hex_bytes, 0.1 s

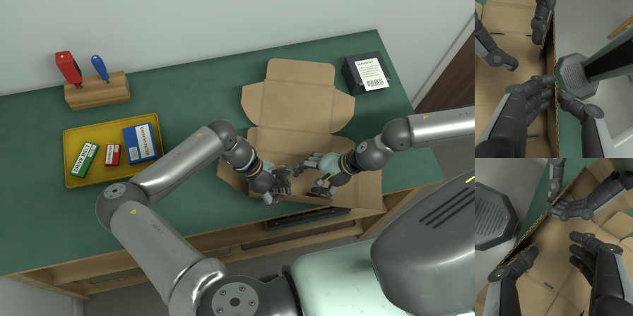R 204 1104 430, -51 86 6, -56 -38 74, 50, tips 0 -34 145, 23 33 147, 0 33 147, -23 33 147. L 120 1121 391, 53 83 -19, -21 -9 -97, 0, tips 0 8 142, 23 -8 145, 0 -9 145, -23 -9 145. Base. Camera 2004, 0 91 41, 100 0 0

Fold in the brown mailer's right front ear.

79280C7CD7B98598BF928800800800800800800800800800800800800800800800800800800FFF800800800800800800800800800800800800800800800
